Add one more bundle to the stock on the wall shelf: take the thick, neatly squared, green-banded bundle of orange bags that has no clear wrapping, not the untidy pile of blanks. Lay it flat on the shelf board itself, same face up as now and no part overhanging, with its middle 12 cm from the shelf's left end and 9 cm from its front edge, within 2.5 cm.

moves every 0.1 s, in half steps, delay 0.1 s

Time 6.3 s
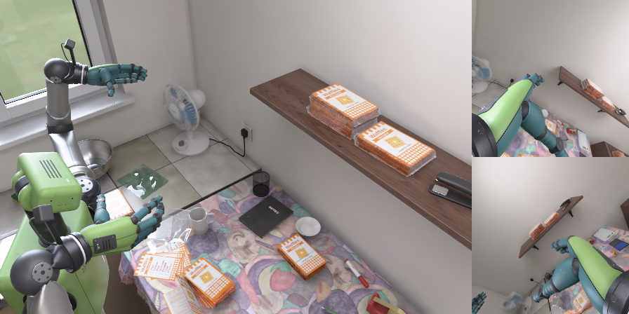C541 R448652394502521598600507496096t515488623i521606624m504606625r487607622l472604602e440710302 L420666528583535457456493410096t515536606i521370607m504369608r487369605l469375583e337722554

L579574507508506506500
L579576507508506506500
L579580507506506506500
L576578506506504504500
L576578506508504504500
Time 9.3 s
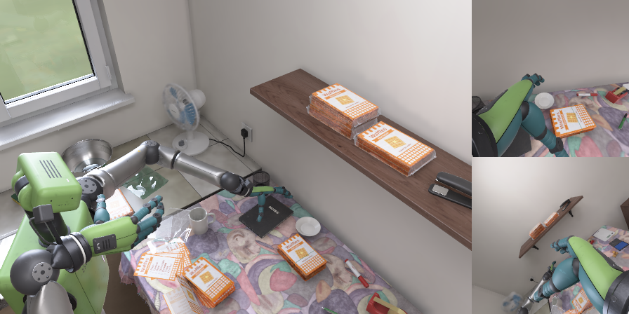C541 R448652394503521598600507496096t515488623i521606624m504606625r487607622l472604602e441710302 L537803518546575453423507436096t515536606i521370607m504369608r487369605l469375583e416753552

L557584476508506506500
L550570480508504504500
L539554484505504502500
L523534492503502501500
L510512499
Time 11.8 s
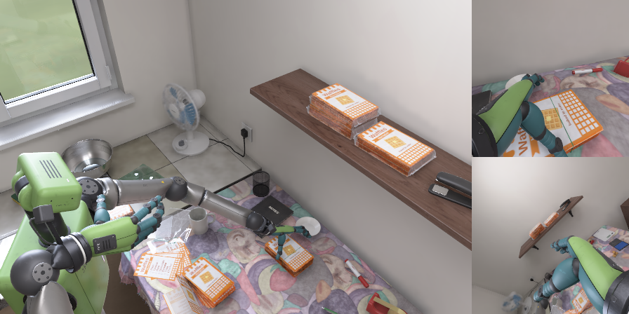C541 R448652394502521598600507496096t515488623i521606624m504606625r487607622l472604602e440710302 L554845507540581456419508442096t514537605i521370607m504369608r487369605l469375583e439773524

L469518513500498500500t501500500
L481524507
L491518503
hold
hold
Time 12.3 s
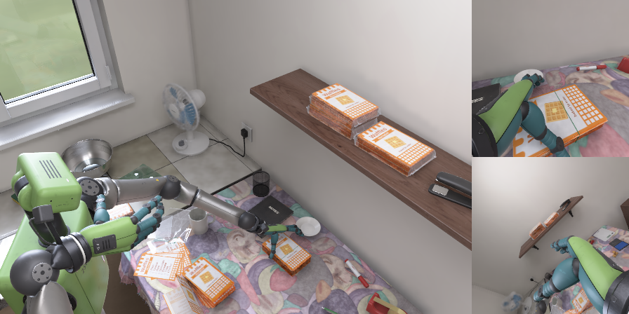C541 R448652394502521598600507496096t515488623i521606624m504606625r487607622l472604602e441710302 L547847510540581457420508440096t518537606i521370607m504369608r487369605l469375583e432776529

Lt496499500
L501502502
L501484502501500497500
L499466503t496499501
L489456504501496497500t499500501
L475458508500494500500t501500500
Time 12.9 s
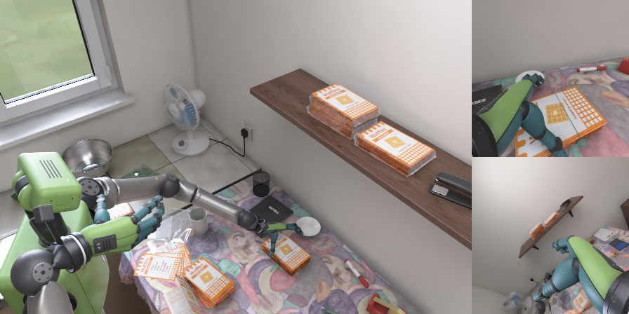C541 R448652394502521598600507496096t515488623i521606624m504606625r487607622l472604602e441710302 L547844510541581457421508440096t514536606i521370607m504369608r487369605l469375583e431775531

L464476512500492500500e464492536
L460490514500490500500
L473498507
L491500503
hold
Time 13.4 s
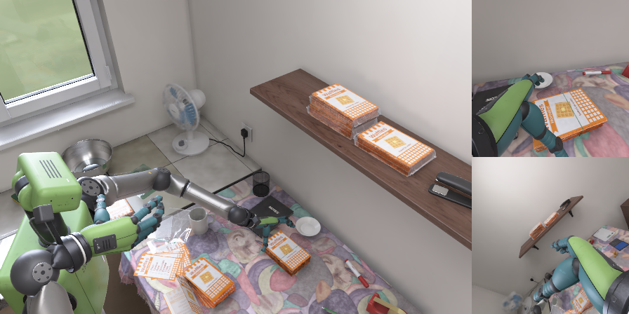C541 R448652394502521598600507496096t515488623i521606624m504606625r487607622l472604602e441710302 L539838513544581461425509434096t515536606i521370607m504369608r487369605l469375583e422774539

hold
L500514500
L500530500
L500536500
L499532498
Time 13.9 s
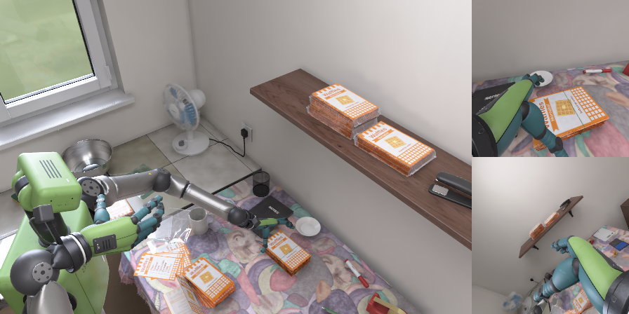C541 R448652394502521598600507496096t515488623i521606624m504606625r487607622l472604602e441710302 L539841513544581461425509434096t515536606i521370607m504369608r487369605l469375583e422776538

L498530501
L498526501
L500514500
L500506500
hold
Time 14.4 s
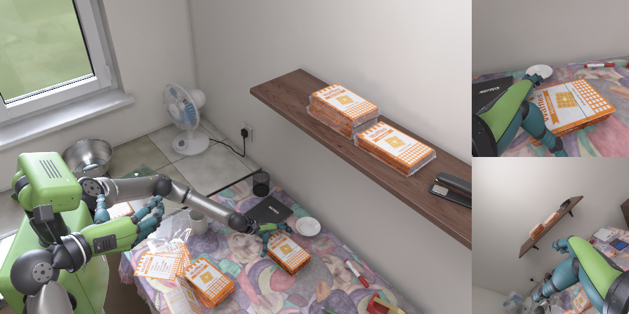C541 R448652394502521598600507496096t515488623i521606624m504606625r487607622l472604602e441710302 L539848513544581460425509434096t515536606i521370607m504369608r487369605l469375583e423780535

L500500500
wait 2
Lt500496505i500505504m500505504r500505504l501504505
hold
Li500504504m500505504r500505504l501503504
Lt500497502i500504503m500505504r500504504l501502503
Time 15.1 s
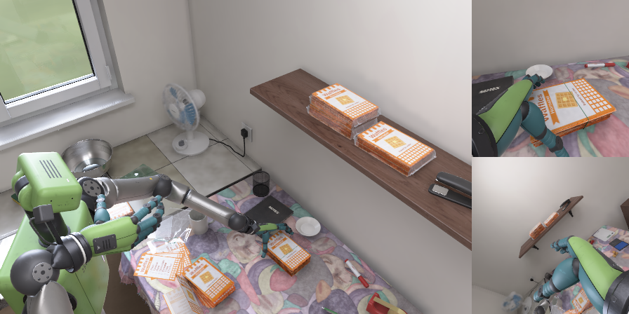C541 R448652394502521598600507496096t515488623i521606624m504606625r487607622l472604602e441710302 L539848513544581461425509434096t515533610i521374610m504373611r487373607l470378587e423780535

Lt500497502i500504504m500504504r500504504l501503503
Lt500497502i500505504m500504504r500505504l501504504
Lt500497502i500504503m500505503r500506504l501504504
Lt500497502i500506504m500506504r500506504
Lt500497502m500505504r500505504l500503503
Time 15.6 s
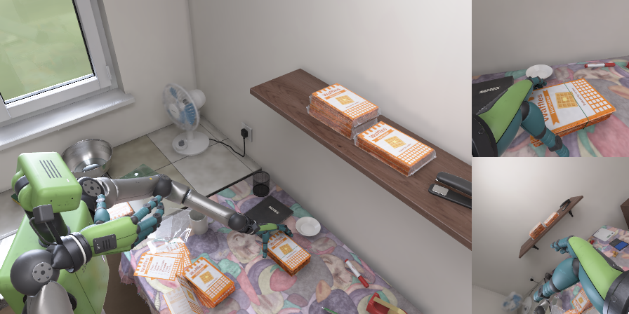C541 R448652394502521598600507496096t515488623i521606624m504606625r487607622l472604602e441710302 L539848513544581461425509434096t515529613i521380615m504380617r487381614l471383592e423780535

Lt500502499i500504503m500504503r500499500l500499500
Lt500504497i500504503m500505503r500499499
Li500505503m500506503
Lt500502499i500505503m500505503
Lt500501500i500501500m500505503
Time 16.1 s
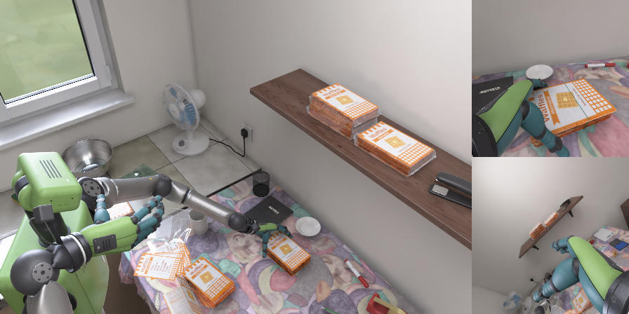C541 R448652394502521598600507496096t515488623i521606624m504606625r487607622l472604602e441710302 L539848513544581461425509434096t515531612i521386620m504388622r488381615l471383593e423780535

Lm500505503
Lt500489506i500509503m500504500r500502501l500501501
Lt501475511i500518505m500508500r500504502l500502502
Lt502463513i499524506m500512500r500506502
Lt501468510i499524505m500513501r500505502l500502501
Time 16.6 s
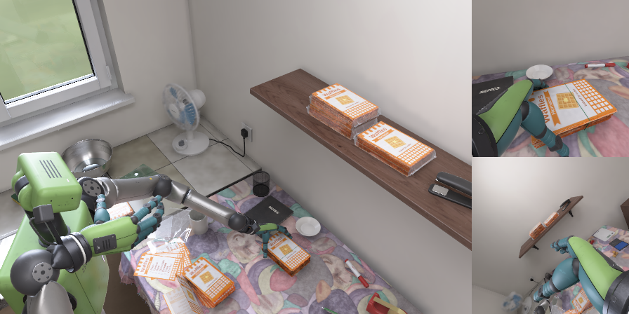C541 R448652394502521598600507496096t515488623i521606624m504606625r487607622l472604602e441710302 L539848513544581461425509434096t516522617i521390621m504392624r488384616l472385594e423780535

Lt501470506i499527506m500517502l500502501
Lt500473504i499527506m500517502l500502501
Lt500472503i499528506m500518501r500501501l500503503
Lt499469503i499531504m500520500r500501501l500503503
Lt499467502r500502501
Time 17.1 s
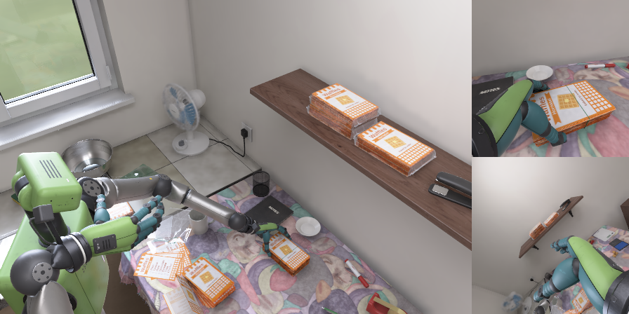C541 R448652394502521598600507496096t515488623i521606624m504606625r487607622l472604602e441710302 L539847513545581461425510434093t516508623i521398625m504401626r488388618l472388597e423780535

hold
Lr500502501l500506504
hold
hold
Lr500502501
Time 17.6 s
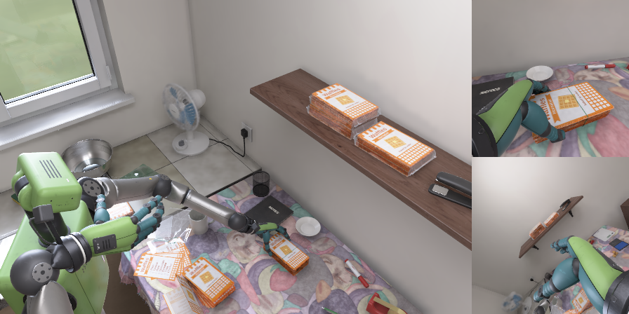C541 R448652394502521598600507496096t515488623i521606624m504606625r487607622l472604602e441710302 L539847513545580461425510434085t515504624i521404626m504405626r488391619l472394601e423780535

Lt500464501i500532497m500522497
Lt500462502
hold
Lm500519498r500511503
hold
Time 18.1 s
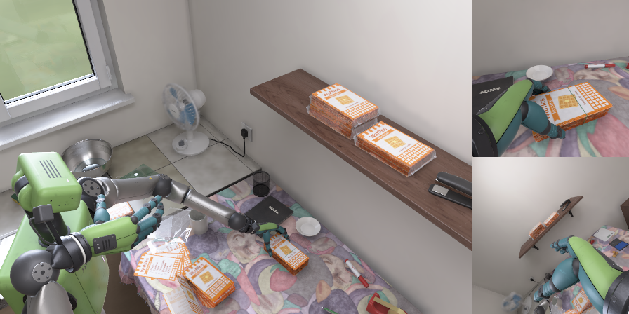C541 R448652394502521598600507496096t515488623i521606624m504606625r487607622l472604602e441710302 L539847513544581461425509434081t515503625i521406625m504407626r488393620l472396602e423780535

L499496498
L499482498m500520498r500505501
L502460499
L503436501e498464526
L503422501r500502500e498456530
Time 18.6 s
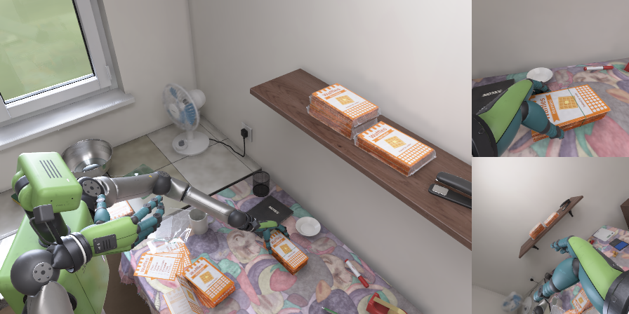C541 R448652394502521598600507496096t515488623i521606624m504606625r487607622l472604602e440710302 L539842513544581461425509434080t512502625i521407625m504407626r488405623l472396602e422778537

L501414502e494456532
L501418502t504464500m500521498e495460527
L501428502t505463500i499530497r500502499e497464522
L500450500e496476514
L500476500r500503500e498490507
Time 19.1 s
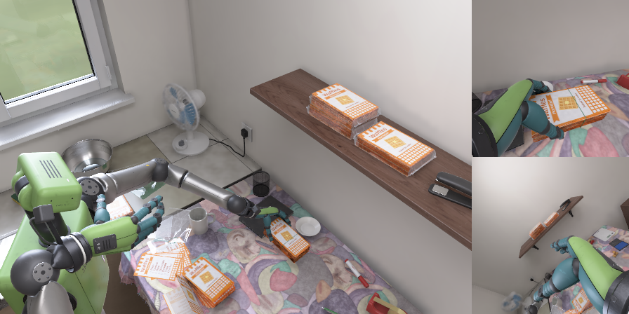C541 R448652394502521598600507496096t515488623i521606624m504606625r487607622l472604602e441710302 L539822513544581461425509434079t512503625i521408625m504408626r488407622l472396602e421767544

Lt504463501r500505500e499498503
hold
hold
L492478494497500499500
L483456487497498499500
